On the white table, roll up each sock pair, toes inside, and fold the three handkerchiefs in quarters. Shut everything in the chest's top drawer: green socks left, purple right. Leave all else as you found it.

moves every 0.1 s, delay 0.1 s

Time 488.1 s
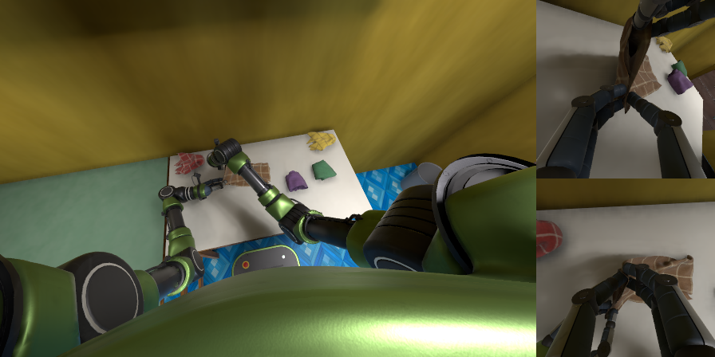C562 R451678368505589545598486517000t500494646i512505647m488504648e527644287 L445695349567545559574448457000t500508647i512494648m488495648e437650253 E489563

Lt500488494i500510495m500511495
Lt500485493i500512494m500512494
Li500511495
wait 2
R501501500499500500500 L504497499500499502500
R501502502497501500500 L507494498499497504500
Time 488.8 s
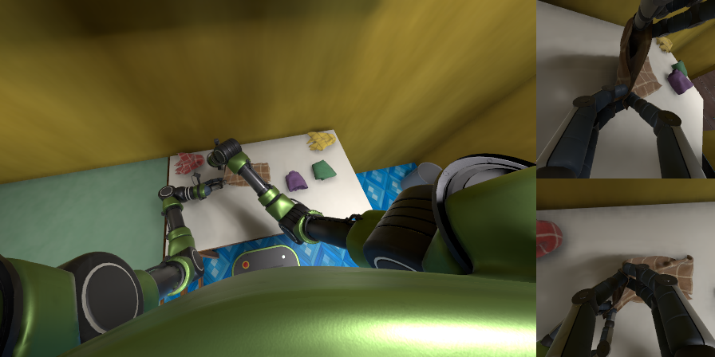C562 R451678368505589545598486517000t500494646i512505647m488504648e527644287 L445694349566545560574448457000t500507646i512494648m488496648e437650253 E489563

R502505504494501499500 L512490496498495507500
R503507506490502499500 L517486495496492510500
R504508507487502498500 L521483495495490513500
R505508508485502498500 L524482496494488515500
R507506508486502499500 L524484497494486516500
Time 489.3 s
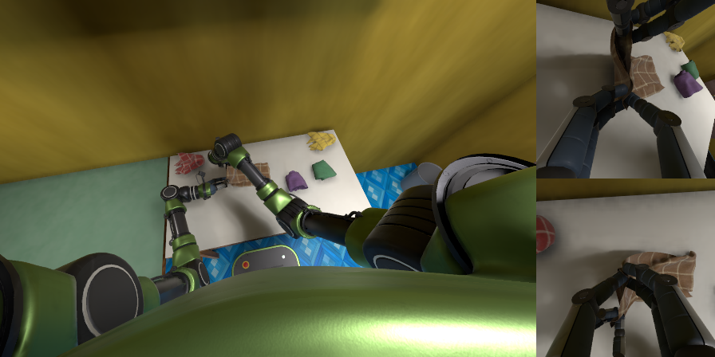C562 R452681370508594532598486517000t500494646i512505647m488504648e523640293 L451690348552557563585458468000t500507646i512494648m488496648e444652241 E489563

R508505507487501501500 L524486498494485516500
R511504507488501503500 L523488499495485515500
R512503507488500504500 L523489500495485515500
R515502506488500504500 L523490501495484514500
R516501506488500504500 L524491502495484515500
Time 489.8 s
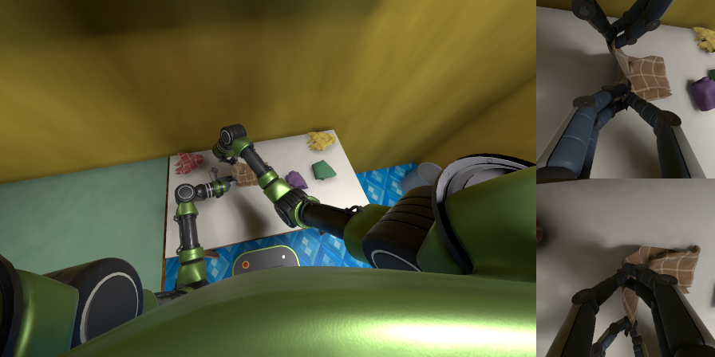C562 R456684373505599513598493518000t500494646i512505647m488504648e523637300 L460686348522573565597478493000t500507646i512494648m488496648e447651229 E489563

R519500506489500505500 L526493502495485515500
R523499506490499507500 L528494503495487515500
R526498506491499508500 L530494504496489514500
R529498506492499508500 L530494505496490514500
R530498506492499508500 L531496505496491514500
